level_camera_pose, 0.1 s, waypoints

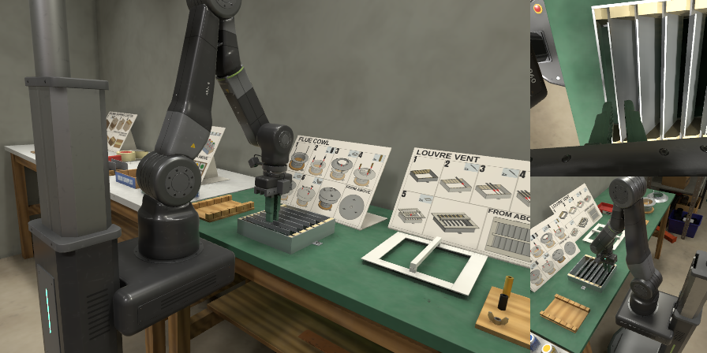R 35 318 922, 0 100 0, 66 0 75, 14. Base. Camera 1249, 1 21 98, 100 -5 0
R509580481500600500566500575014 B500500500

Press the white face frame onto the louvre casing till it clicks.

R520573477500600500578500562040
